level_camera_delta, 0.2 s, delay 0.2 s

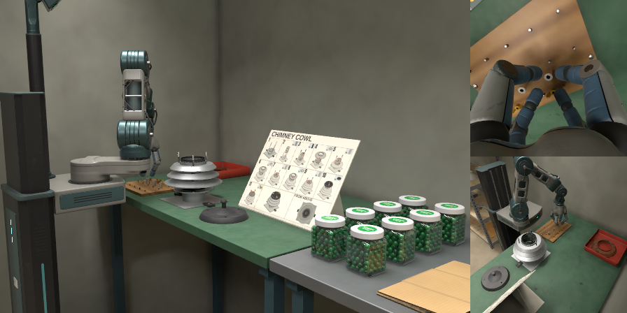R -375 373 2044, 0 100 0, 63 0 78, 34, tips 0 -26 157, 26 0 157, 0 27 157, -26 0 158. Base. Camera 437, 0 15 99, 100 1 0

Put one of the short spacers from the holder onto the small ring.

R499510500500499500491t500505498i493500497m500493497r507500497 B500500500
